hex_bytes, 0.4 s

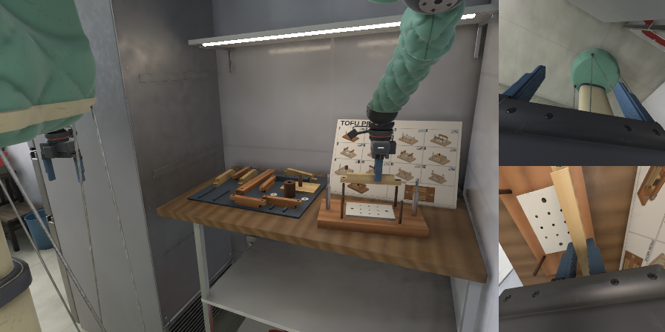R 390 338 952, 0 100 0, 31 0 95, 17. L -621 300 988, 0 100 0, 96 0 -26, 110. Base. Camera 1265, -2 28 96, 100 5 0

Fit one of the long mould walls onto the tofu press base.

7FD7F484A800800800FFF800800800800800800000800800800
